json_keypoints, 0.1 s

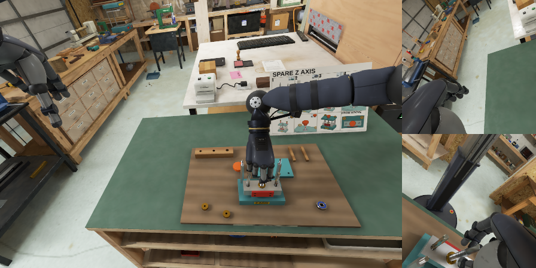R 458 -182 146, 1 1 -100, -85 53 0, 17, tips 15 31 124, 24 63 125, 6 63 126, -10 40 66, -22 39 60. L 584 221 497, 0 0 -100, -100 0 0, 96, tips 15 12 123, 21 -106 124, 4 -106 125, -13 -107 122, -28 -104 102. Base. Camera 188 97 646, 72 -26 -64, -44 -89 -13
{"right": {"points": [457.2, -182.7, 266.4, 473.7, -191.5, 146.5, 442.4, -171.9, 146.4], "thumb": [15.1, 30.8, 124.2], "index": [24.0, 62.5, 125.3], "middle": [6.4, 63.0, 125.5], "ring": [-9.9, 40.3, 66.0], "little": [-21.6, 38.8, 59.6]}, "left": {"points": [584.0, 221.4, 616.9, 526.0, 221.5, 496.9, 642.0, 221.5, 496.9], "thumb": [15.1, 12.0, 123.1], "index": [21.1, -105.7, 124.2], "middle": [4.0, -106.2, 125.3], "ring": [-12.5, -106.9, 121.5], "little": [-28.1, -104.4, 102.2]}, "base": [0.0, 0.0, 0.000]}

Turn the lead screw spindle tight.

{"right": {"points": [458.4, -181.5, 266.6, 477.2, -184.8, 146.7, 440.3, -178.8, 146.5], "thumb": [14.8, 30.8, 124.2], "index": [23.7, 63.4, 125.4], "middle": [6.4, 63.2, 125.5], "ring": [-10.0, 40.4, 65.3], "little": [-21.4, 38.7, 59.5]}, "left": {"points": [583.7, 221.5, 617.0, 525.6, 221.4, 497.0, 641.6, 221.4, 497.0]}, "base": [0.1, -0.1, 0.000]}
